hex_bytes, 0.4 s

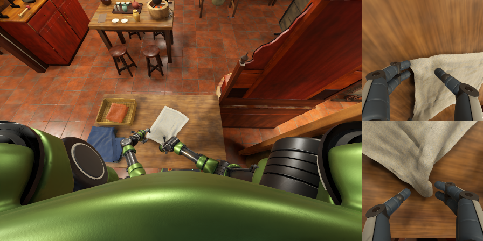R -100 976 198, 9 98 18, 96 -14 24, 49, tips 0 -33 145, 12 32 146, -12 33 146. L -281 977 298, 18 94 29, 46 -34 82, 49, tips 0 33 145, 12 -32 146, -12 -32 147. Base. Head 0 66. Camera 1810, 0 91 41, 100 0 0

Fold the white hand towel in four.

7DF7F08008008008009D58008008008008008008008008007FE7E27EF8008008009E6800800800800800800800800800800800800800800
